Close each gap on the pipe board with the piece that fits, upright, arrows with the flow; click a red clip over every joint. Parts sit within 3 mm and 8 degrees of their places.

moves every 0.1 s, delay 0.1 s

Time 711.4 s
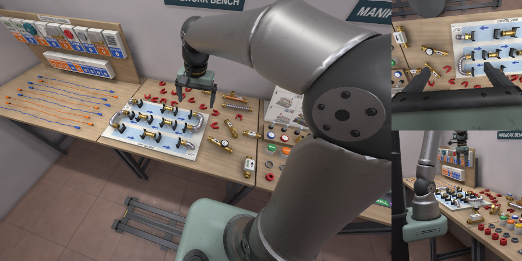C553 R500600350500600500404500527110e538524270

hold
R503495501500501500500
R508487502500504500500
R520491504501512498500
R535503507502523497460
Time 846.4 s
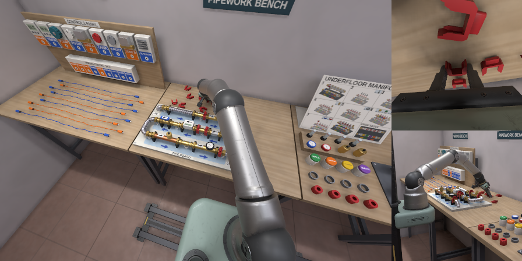C553 R526678438524587544412500548039e526585333

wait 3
R499500500
R499499500
R499499500
hold
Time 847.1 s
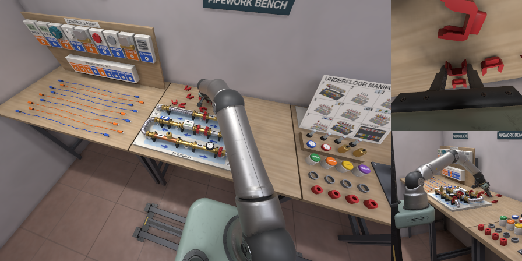C553 R526678438524587544412500548039e526585333

hold
R501490498500504500500
R503482494500510500500
R506484488500521500500
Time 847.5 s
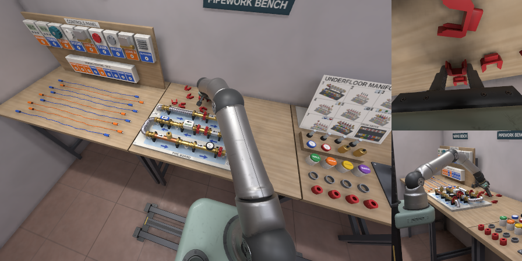C553 R526675437526587543415500552039e525584332

R509491483500531500500
R509496479500535500500
R511499476500536500500
R512503474499536500500
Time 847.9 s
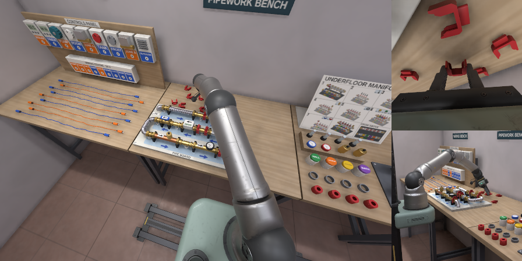C553 R530671429542587527447499585039e519584331

R512506474499536500500
R512507476500536500500
R510507478500534500500
R508507483500529500500
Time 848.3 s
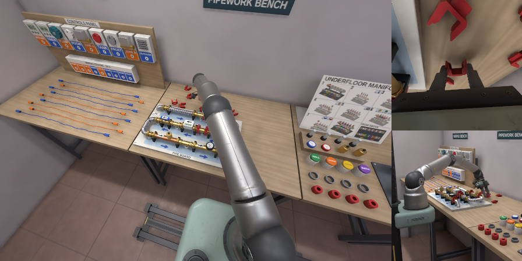C553 R535673418550587500500499600039e517592333

R505506490500521500500
R503507495499512500500
R501507499
R500506500
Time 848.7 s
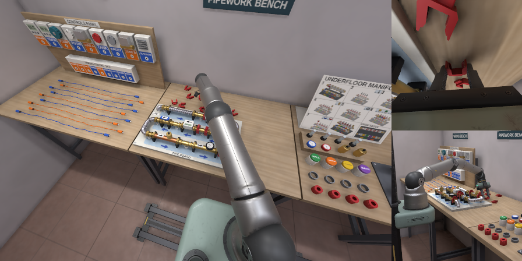C553 R537676414548587486527500596039e520600335

R500504500
hold
hold
hold
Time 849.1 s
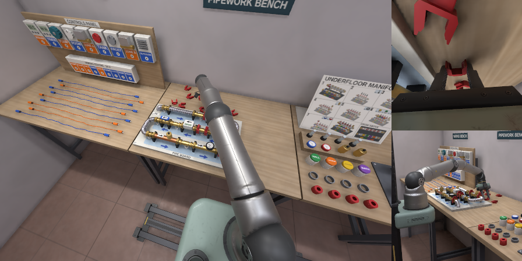C553 R537678414548587486527500596039e520602336

R500500500500500500513
hold
hold
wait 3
R500495500503500508500
